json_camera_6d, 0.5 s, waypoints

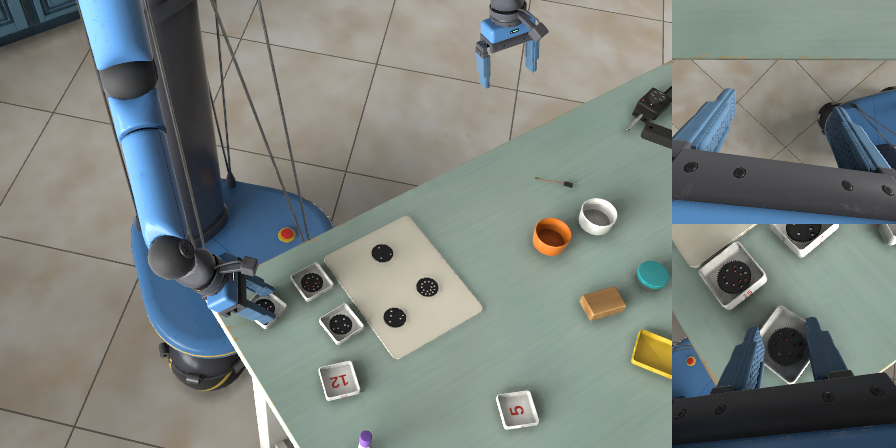R -127 143 1500, 62 41 67, 8 82 -57, 45. L 345 -306 1676, 14 71 69, -93 34 -16, 94. Base. Camera 1342, 3 -57 -82
{"right": {"position": [-0.127, 0.143, 1.500], "rotation": [0.780, -0.403, -0.479, 0.076, 0.820, -0.567], "gripper": 0.045}, "left": {"position": [0.345, -0.306, 1.676], "rotation": [0.350, 0.617, -0.704, -0.926, 0.341, -0.162], "gripper": 0.094}, "base": [0.000, 0.000, 0.000]}

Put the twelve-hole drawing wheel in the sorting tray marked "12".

{"right": {"position": [-0.118, 0.129, 1.491], "rotation": [0.771, -0.397, -0.499, 0.050, 0.818, -0.574], "gripper": 0.045}, "left": {"position": [0.345, -0.306, 1.676], "rotation": [0.350, 0.617, -0.705, -0.926, 0.341, -0.162], "gripper": 0.094}, "base": [0.000, 0.000, 0.000]}
